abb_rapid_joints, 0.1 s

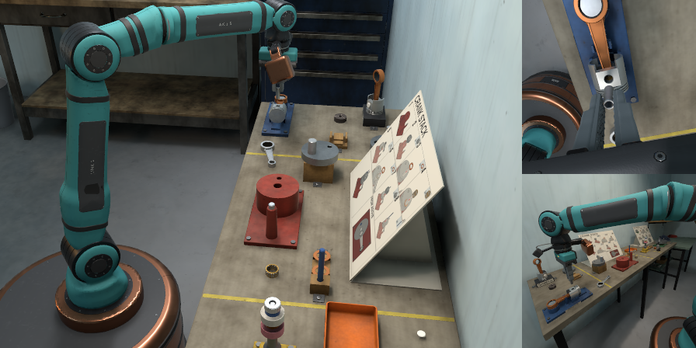R joints -27 6 90 0 84 131, 648 292 132, 0 -1 -100, 97 -25 0, 11. Camera 423 -1263 853, 9 83 -55, 99 -11 -1
MoveAbsJ [-26.5,5.6,90.0,-0.3,84.3,131.1], vmax, fine, tool0;
g_MoveTo 11.1;

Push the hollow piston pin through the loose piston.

MoveAbsJ [-26.6,5.7,90.3,-0.4,84.0,131.1], vmax, fine, tool0;
g_MoveTo 0.0;
